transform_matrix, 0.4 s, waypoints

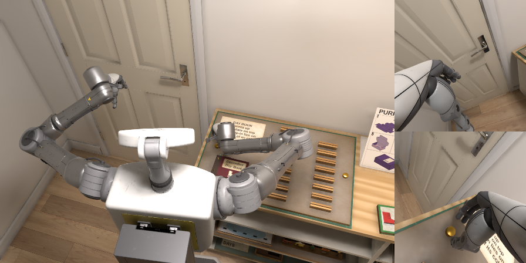R 630 -85 66, 0 0 -100, 93 36 0, 41, tips 14 22 134, 26 79 135, 6 79 135, -11 44 72. L 585 337 397, 0 0 -100, -100 0 0, 104, tips 9 10 133, 25 -112 135, 7 -113 135, -11 -113 131. Base. Camera -467 -243 1523, 61 14 -78, 15 -99 -6
right matrix: -0.362 0.932 0.000 0.630 0.932 0.362 0.000 -0.085 0.000 0.000 -1.000 0.066; gripper: 0.041; thumb: 0.014 0.022 0.134; index: 0.026 0.079 0.135; middle: 0.006 0.079 0.135; ring: -0.011 0.044 0.072
left matrix: 0.001 -1.000 -0.002 0.585 -1.000 -0.001 -0.002 0.337 0.002 0.002 -1.000 0.397; gripper: 0.104; thumb: 0.009 0.010 0.133; index: 0.025 -0.112 0.135; middle: 0.007 -0.113 0.135; ring: -0.011 -0.113 0.131
base: 0.000 0.000 0.000

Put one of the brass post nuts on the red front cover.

right matrix: -0.362 0.932 0.000 0.629 0.932 0.362 0.000 -0.084 0.000 0.000 -1.000 0.035; index: 0.026 0.080 0.136; middle: 0.006 0.080 0.135
left matrix: 0.001 -1.000 -0.002 0.585 -1.000 -0.001 -0.001 0.337 0.000 0.002 -1.000 0.397
